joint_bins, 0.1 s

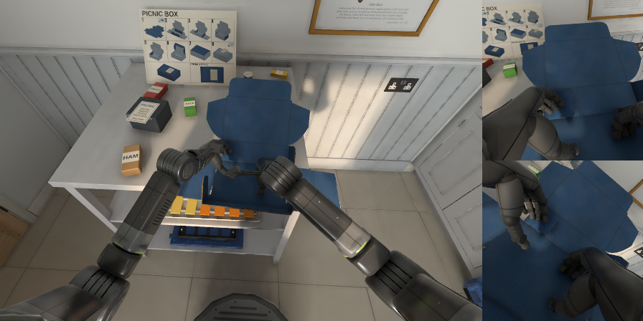R joints 27 15 -48 102 5 -81 52, 460 -37 878, 2 8 -100, 100 0 2, 50, tips 15 15 124, 21 79 125, 4 80 125, -12 80 122, -28 82 109. L joints 17 13 -22 97 22 -56 41, 522 66 900, 14 -55 -82, -99 -12 -8, 69, tips 15 -5 124, 22 -89 125, 4 -89 125, -13 -90 122, -28 -91 108. Torso joints 388. Base. Head 3 51. Camera 64 4 1474, 63 3 -78, 5 -100 0

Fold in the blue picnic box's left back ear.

128 128 128 128 128 128 128 152 128 128 128 128 128 128 128 128 128 128 128 128 128 128 128 133 142 127 125 160 130 109 184 128 128 128 128 128 128 128 128 128 128 128 128 128 128 128 128 128 128 128 128 128
